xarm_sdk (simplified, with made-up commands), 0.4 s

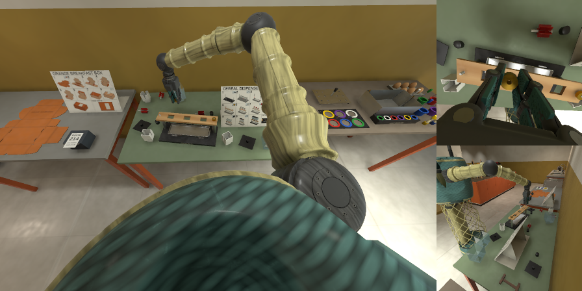R 890 -245 1006, 0 0 -100, -71 -70 0, 24. Base. Head -34 57. Camera 108 -40 1636, 45 -30 -84, -56 -83 0
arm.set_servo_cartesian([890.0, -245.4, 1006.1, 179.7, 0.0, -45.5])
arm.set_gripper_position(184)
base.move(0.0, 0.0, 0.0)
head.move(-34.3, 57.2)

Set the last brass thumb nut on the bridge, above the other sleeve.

arm.set_servo_cartesian([915.0, -165.3, 968.4, 180.4, -0.3, -10.8])
arm.set_gripper_position(108)
base.move(-0.1, 0.0, 0.0)
head.move(-34.2, 57.2)
